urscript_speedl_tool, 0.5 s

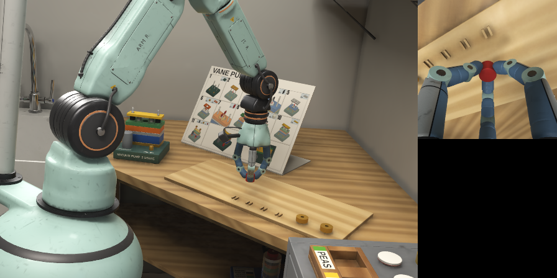R 144 483 1212, 1 100 1, 11 -1 99, 16, tips 0 -15 145, 13 9 146, -14 9 146. Base. Camera 558, 2 31 95, 100 -7 0

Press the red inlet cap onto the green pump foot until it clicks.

speedl(in_tool([0.206, 0.151, -0.051, -0.03, -0.01, -0.07]), a=5)
rq_move(231)
set_thumb([0.000, 0.000, 0.000])
set_index([0.001, -0.001, 0.002])
set_middle([0.000, 0.000, 0.000])
set_base([0.000, 0.000, 0.000])
